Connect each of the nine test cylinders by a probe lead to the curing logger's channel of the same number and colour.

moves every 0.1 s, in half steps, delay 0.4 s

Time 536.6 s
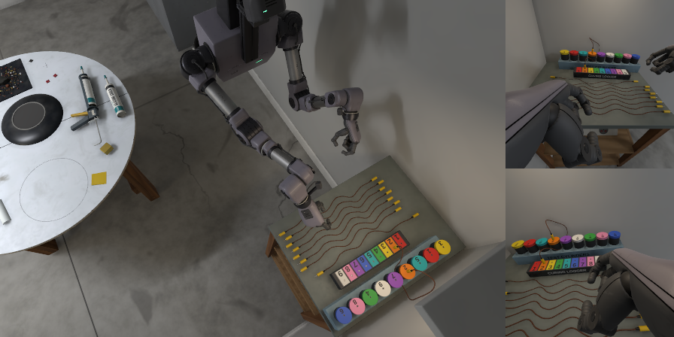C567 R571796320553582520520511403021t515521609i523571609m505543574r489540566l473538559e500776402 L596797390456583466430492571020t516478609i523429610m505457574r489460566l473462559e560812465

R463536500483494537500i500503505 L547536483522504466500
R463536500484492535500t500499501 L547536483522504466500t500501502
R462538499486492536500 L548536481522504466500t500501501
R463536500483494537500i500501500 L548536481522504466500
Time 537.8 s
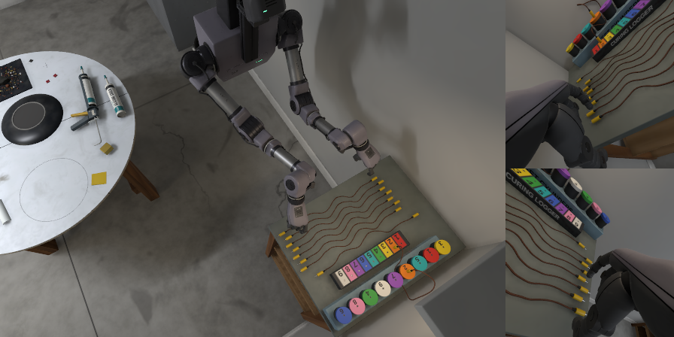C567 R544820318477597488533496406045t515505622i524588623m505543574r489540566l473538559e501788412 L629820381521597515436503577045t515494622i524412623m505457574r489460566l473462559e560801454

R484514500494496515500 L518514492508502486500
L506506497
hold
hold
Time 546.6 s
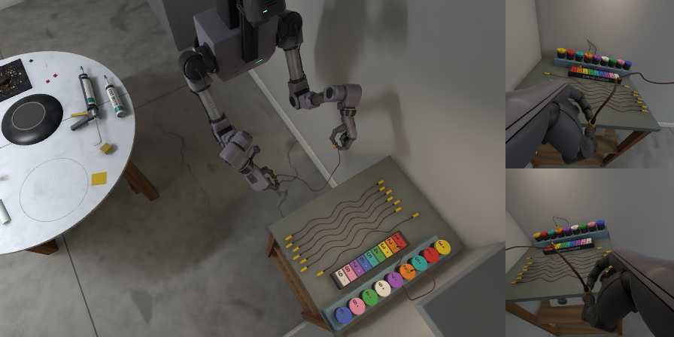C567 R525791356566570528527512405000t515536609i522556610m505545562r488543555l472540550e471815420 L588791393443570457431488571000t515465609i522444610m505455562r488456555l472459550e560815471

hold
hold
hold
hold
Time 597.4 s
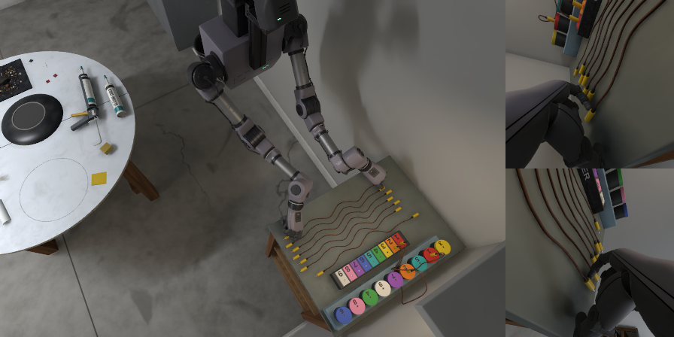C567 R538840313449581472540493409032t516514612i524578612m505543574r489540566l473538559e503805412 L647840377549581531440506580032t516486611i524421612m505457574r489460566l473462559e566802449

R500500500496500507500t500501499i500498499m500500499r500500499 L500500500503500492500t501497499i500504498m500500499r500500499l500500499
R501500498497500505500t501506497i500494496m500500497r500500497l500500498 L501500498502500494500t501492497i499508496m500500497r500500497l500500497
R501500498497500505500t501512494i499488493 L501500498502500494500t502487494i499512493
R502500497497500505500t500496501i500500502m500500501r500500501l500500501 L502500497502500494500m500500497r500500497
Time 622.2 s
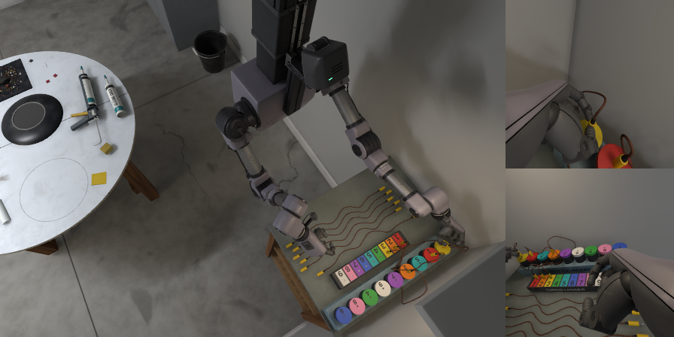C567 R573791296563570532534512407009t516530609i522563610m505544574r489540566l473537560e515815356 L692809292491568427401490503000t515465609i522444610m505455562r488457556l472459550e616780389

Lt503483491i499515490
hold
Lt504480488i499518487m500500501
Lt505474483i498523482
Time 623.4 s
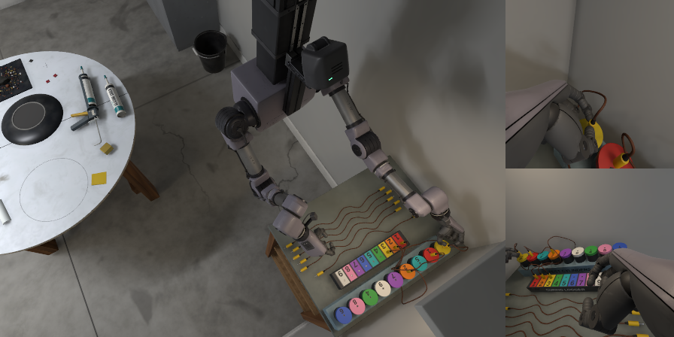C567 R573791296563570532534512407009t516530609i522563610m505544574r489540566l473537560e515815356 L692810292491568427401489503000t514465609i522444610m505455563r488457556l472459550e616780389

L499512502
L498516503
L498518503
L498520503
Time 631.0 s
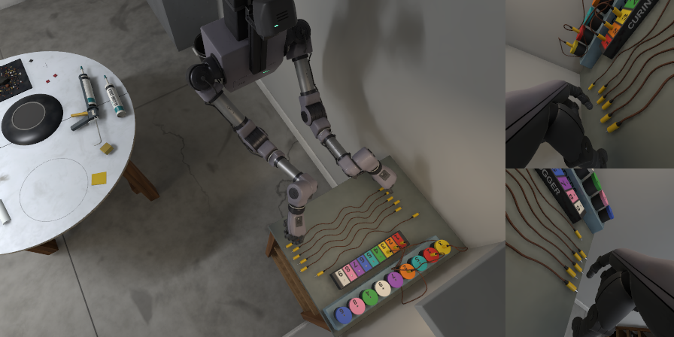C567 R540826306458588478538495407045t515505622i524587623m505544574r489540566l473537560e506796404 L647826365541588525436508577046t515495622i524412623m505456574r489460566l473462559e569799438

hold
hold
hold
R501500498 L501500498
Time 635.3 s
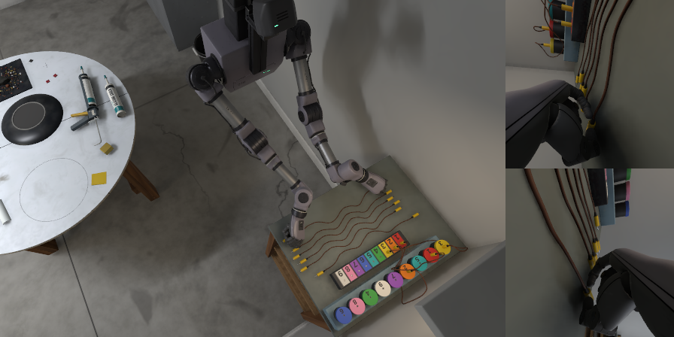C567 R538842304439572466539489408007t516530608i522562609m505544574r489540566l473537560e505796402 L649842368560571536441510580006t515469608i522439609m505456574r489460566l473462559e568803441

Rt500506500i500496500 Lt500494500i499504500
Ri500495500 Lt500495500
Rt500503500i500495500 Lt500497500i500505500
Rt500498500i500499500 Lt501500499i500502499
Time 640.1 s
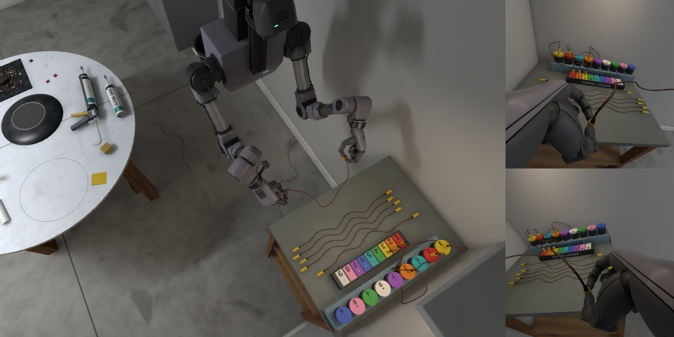C567 R533792342565570528528512405000t516535609i522556609m505545563r488543555l472540551e479815405 L596791379443571458431488571000t515464609i522443610m505455563r488457556l472460551e568815457

B514499505
B528498511
B542497517
B553496521
B560496524
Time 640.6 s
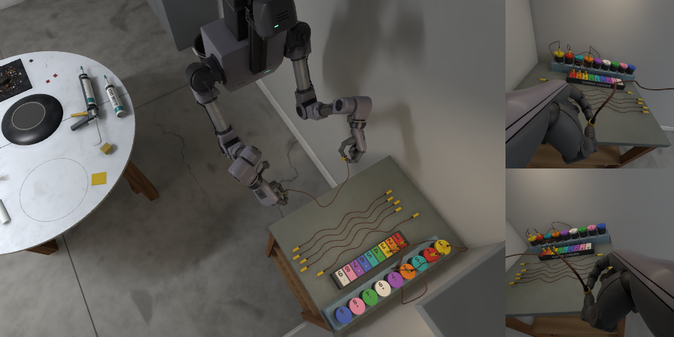C567 R535792341565570529528513405000t516535609i522556609m505545563r488543555l472540551e480815403 L597792378443571457431487571000t515464609i522443610m505455563r488457556l472460551e569815455

B561496525
B558496524
L499500502500500500500 B552496521
L499500502 B542497517
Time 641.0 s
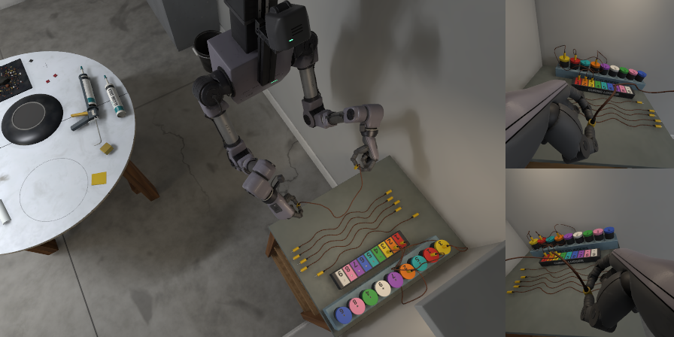C567 R553792324563570532534512407000t516535609i522556609m505545563r488543555l472540551e495815384 L613791365446570454427488567000t515464609i522443610m505455563r488457556l472460551e580815441

L498502503 B530498512
B516499507
hold
hold
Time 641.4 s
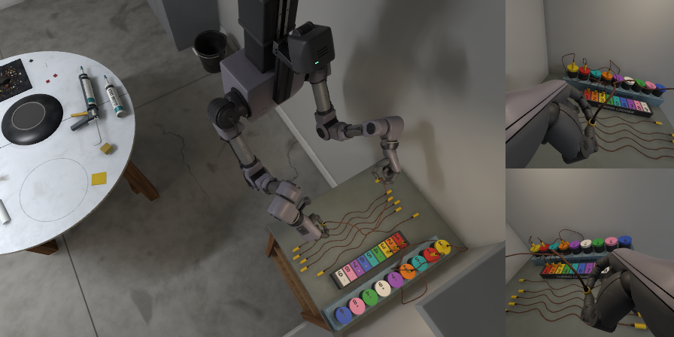C567 R573791307561570536540512409000t516535609i522556609m505545563r488543555l472540551e511815364 L631791352449570450423488562000t515464609i522443610m505455563r488457556l472460551e593815426

hold
hold
hold
hold
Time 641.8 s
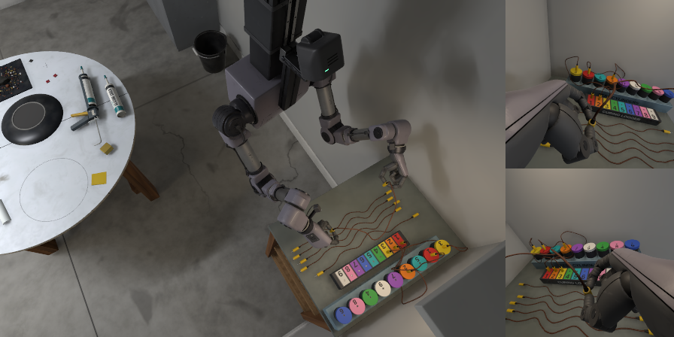C567 R576792305561570537541513410000t516535609i522556609m505545563r488543555l472540551e514815360 L633792351450570450422488561000t515464609i522443610m505455563r488457556l472460551e595815424

hold
hold
hold
R505502497
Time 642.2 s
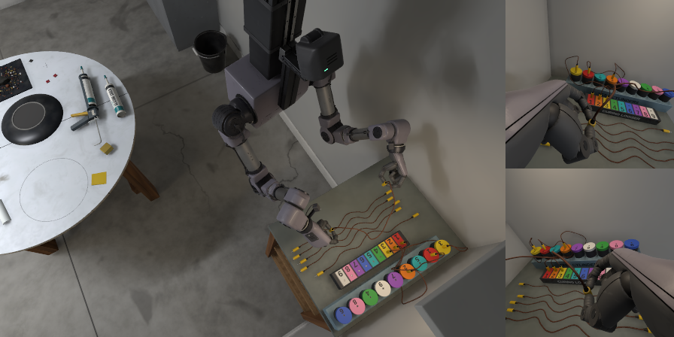C567 R576792305561570537541512410000t516535609i522556609m505545563r488543555l472540551e514815360 L634791351450570450422488561000t515464609i522443610m505455563r488457556l472460551e595815424

R535508482500502500500
R568514465501506498500
R591518455501508498500t501509496r500500501
R598524453501508498500t502511495i499491495
R600528454500510500500t502512494i499489494
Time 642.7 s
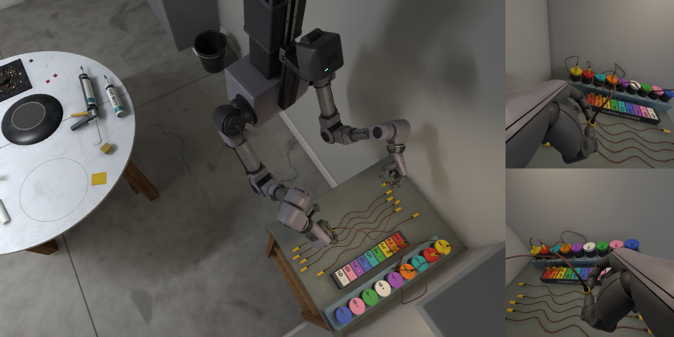C567 R578792304561570537541512409000t516535609i522556609m505545563r488543555l472540551e516814360 L634791351450570450422488561000t515464609i522443610m505455563r488457556l472460551e595815424

R600532454498510499500t503514493i499488492
R599536455498512499500t503515492i499486491
R596544459498512499500t503517491i499485490
R588558465498512499500
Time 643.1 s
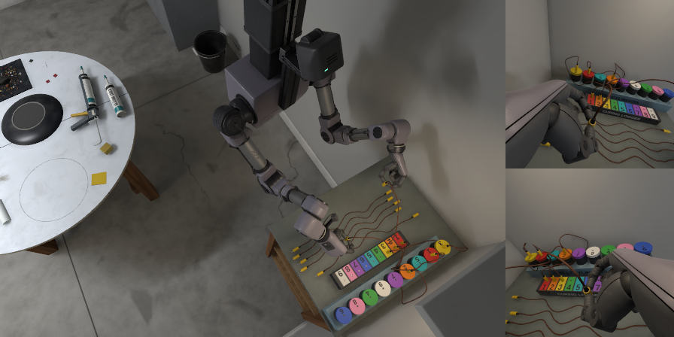C567 R599797293563569535536514408000t515536609i522556610m505545563r488543556l472540551e528807360 L634791351450570450422488561000t515464609i522443610m505455563r488457556l472460551e595815424

R578572472498512499500
R555578485500510500500
R532572495
R513544500498504499500
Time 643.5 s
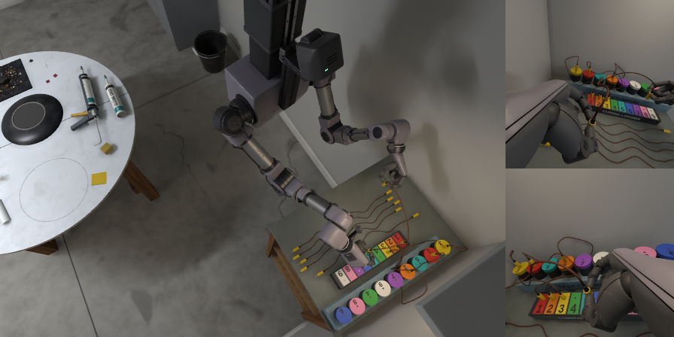C567 R617805285565569531530513406000t515536609i522557610m505545563r488543556l472540551e537798358 L634791351450570450422488561000t515464609i522443610m505455563r488457556l472460551e595815424

R504516501
Rt504514492i499486491
Rt503509495i499491494r500500499
Rt503507496i499493495
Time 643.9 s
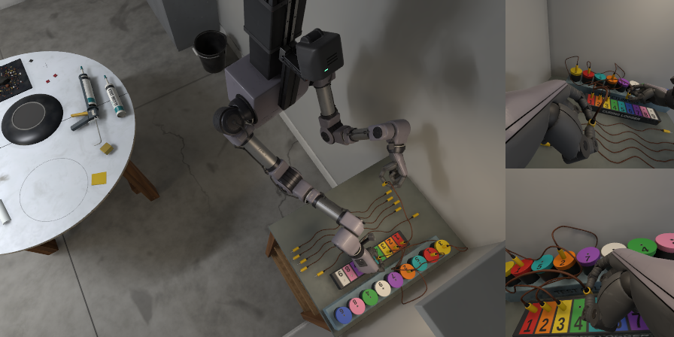C567 R627820282567569527525513404000t514536609i522557610m505545563r488543556l472540551e539795357 L634791351450570450422488561000t515464609i522443610m505455563r488457556l472460551e595815424

hold
R499500502
hold
R499500502
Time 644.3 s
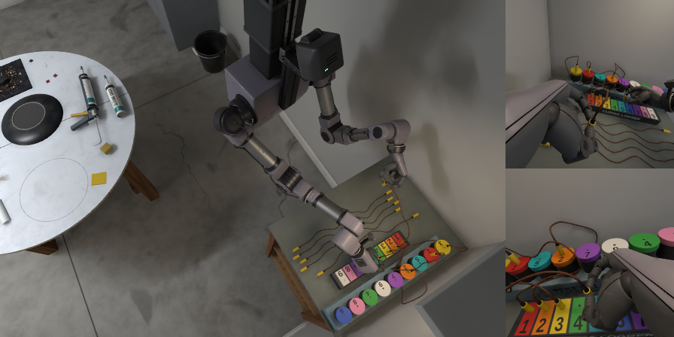C567 R628821283567569526525513404000t515536608i522557610m505545563r488543555l472540551e539795358 L634791351450570450422488561000t515464609i522443610m505455563r488457556l472460551e595815424

hold
hold
hold
hold
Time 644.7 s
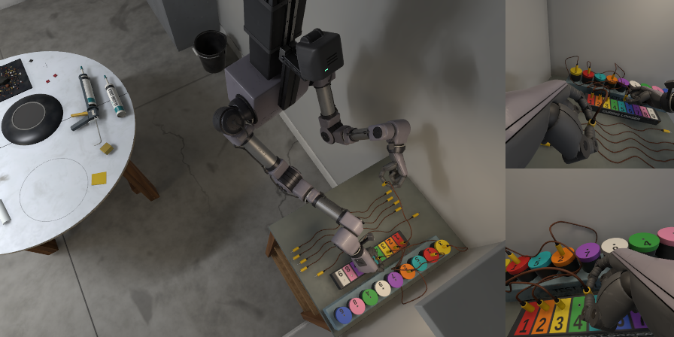C567 R627821283567569526525513404000t515536608i522557609m505545563r488543555l472540551e539795358 L634791351450570450422488561000t515464609i522443610m505455563r488457556l472460551e595815424

R512504504501500498500
R527510508
R534514512500500497500
R530514511500500497500
R521514509500500497500
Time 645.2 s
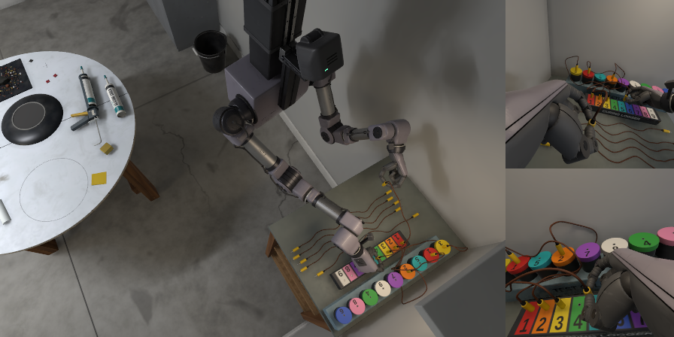C567 R628821283568569527525513404000t515536608i522557609m505545563r488543555l472540551e539795358 L634791351450570450422488561000t515464609i522443610m505455563r488457556l472460551e595815424

R513514506
R506512502
R503510500
R500508497
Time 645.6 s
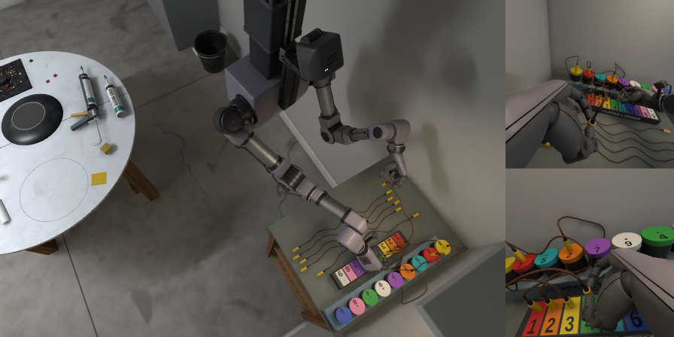C567 R635824285569567527525513404000t515536608i522557609m505545563r488543555l472540551e542792358 L634791351450570450422488561000t515464609i522443610m505455563r488457556l472460551e595815424

R498506499
R500506500
R499506502
Lt503492497i499508495
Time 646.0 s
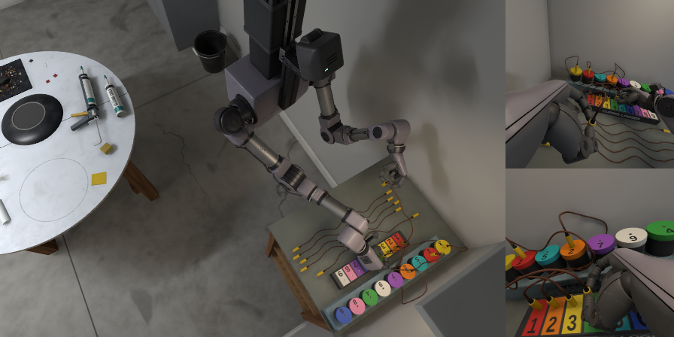C567 R635826285569567527525513404000t515536608i522557609m505545563r488543555l472540551e542792358 L634791351450570450422488561000t515464609i522443610m505455563r488457556l472460551e595815424

hold
R500502500
hold
hold
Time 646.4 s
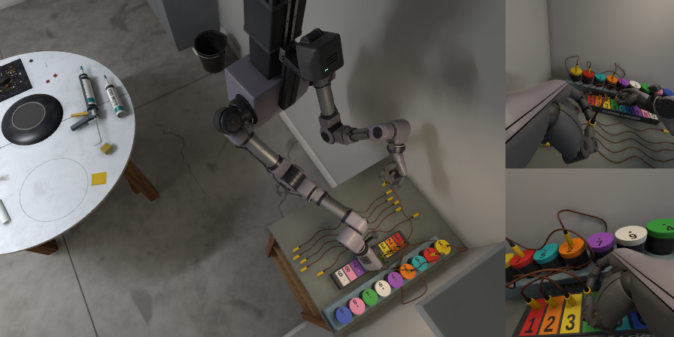C567 R635827285569567527525512404000t515536608i522557609m505545563r488543555l472540551e542792358 L634791351450570450422488561000t515464609i522443610m505455563r488457556l472460551e595815424

hold
hold
R499504502
R499506502
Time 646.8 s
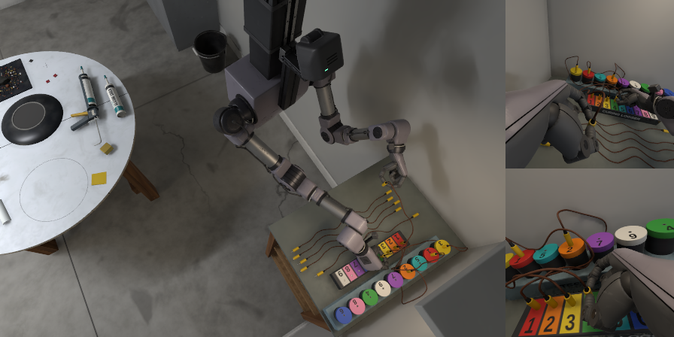C567 R635827285569567527525513404000t515536608i522557609m505545563r488543555l472540551e542792358 L634791351450570450422488561000t516464609i522444610m505455563r488457556l472460551e595815424

R498506503t502508496i499492496r500500501
R498506503t502510496i499490495
Rt502512495i499489494
Rt503513493i499487492
Rt503515492i499486491
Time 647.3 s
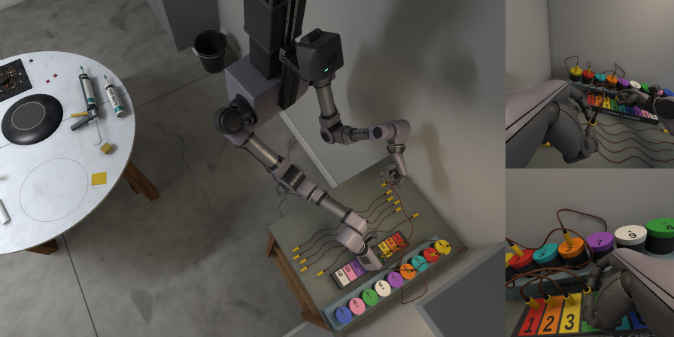C567 R635827285569567527525512404000t516535608i522557609m505545563r488543555l472540551e542792358 L634791351450570450422488561000t516464609i522444610m505455563r488457556l472460551e595815424

Rt503516491i499484490
hold
Rt504519489i499482487
Rt505525484i498477482
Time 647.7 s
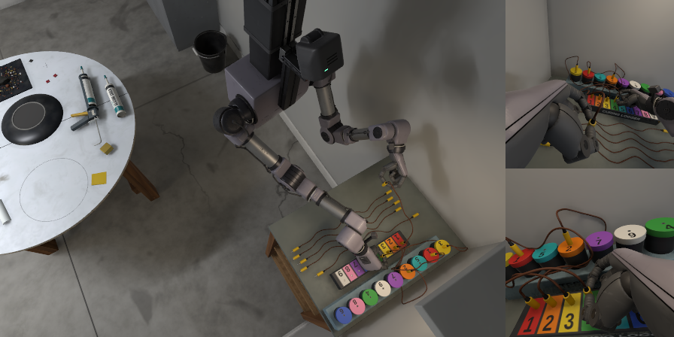C567 R635828285569567527525512404000t516536608i522557609m505545563r488543556l472540551e542793358 L634791351450570450422488561000t516464609i522444610m505455563r488457556l472460551e595815424

Rt505526483i498476481
R502504501
hold
R499508502
R498510503
R498512503
R499514504
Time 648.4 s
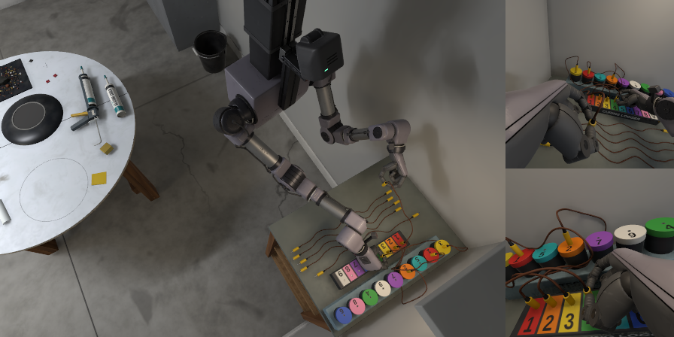C567 R635827285569567527525512404000t516536608i522557610m505545563r488543556l472540551e542792358 L634791351450570450422488561000t516464609i522444610m505455563r488457556l472460551e595815424

R499516504
hold
R498514503
R496518505
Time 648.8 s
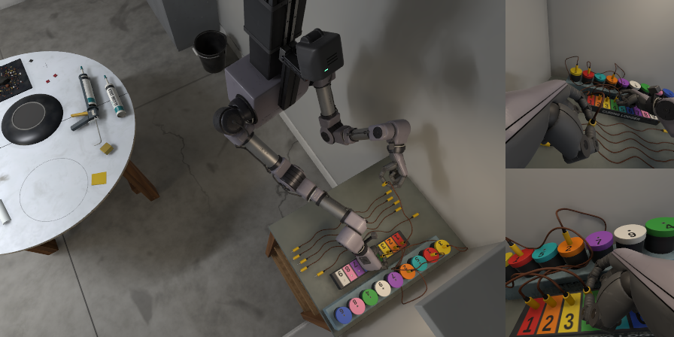C567 R635828285569567527525512404000t516536608i522557610m505545563r488543556l472540551e541793358 L634791351450570450422488561000t516464609i522444610m505455563r488457556l472460551e595815424

R496520505
R498520506
R497522508
R495524509
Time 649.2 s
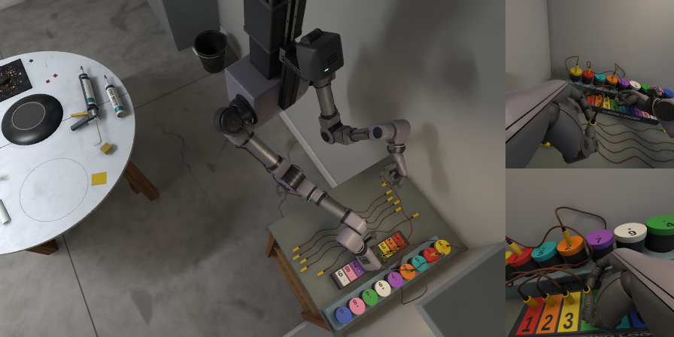C567 R635829285569567526525512404000t516536608i522557610m505545563r488543556l472540551e541793358 L634791350450570450422488561000t516464609i522444610m505455563r488457556l472460551e595815424

R494526508
R494528508
R495526509
R497524508
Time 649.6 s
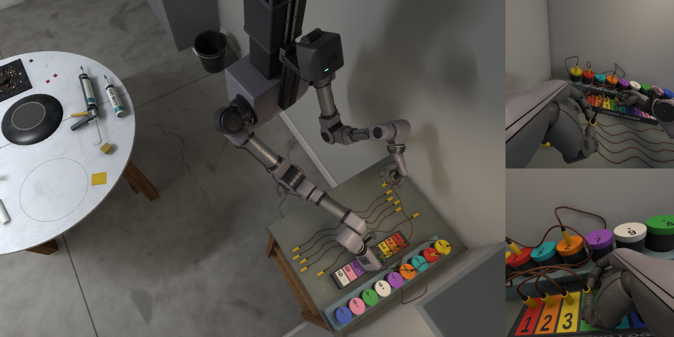C567 R635829285570567526525512404000t516536608i522557610m505545563r488543556l472540551e541793359 L634791350450570450422488561000t516464609i522444610m505455563r488457556l472460551e595815424

R498518506
R498516506
hold
Rt506527481
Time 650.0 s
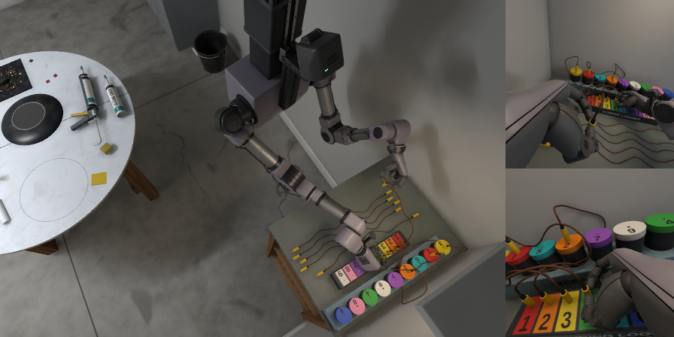C567 R635830285569567526525511404000t515536609i522556609m505545563r488543556l472540550e541793358 L634791350450570450422488561000t516464609i522444610m505455563r488457556l472460551e595815424

hold
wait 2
R499510504t503515492i499487492
R499504502t500500499i500499500
R500502500t500499500i500501500
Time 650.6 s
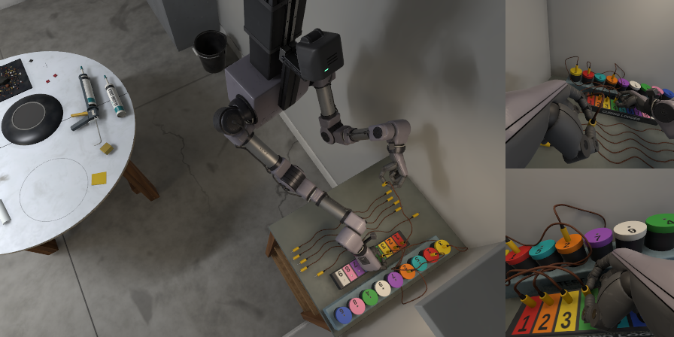C567 R635830285569568526525512404000t514536609i522556609m505545563r488543556l472540550e541793358 L634791350450570450422488561000t516464609i522444610m505455563r488457556l472460551e595815424

R500498500
R502488501502500501500t500498500i500502500
R502478501503500505500i500502500
R504474501503500505500t500496500i500505500
R504476501503500505500i500504500
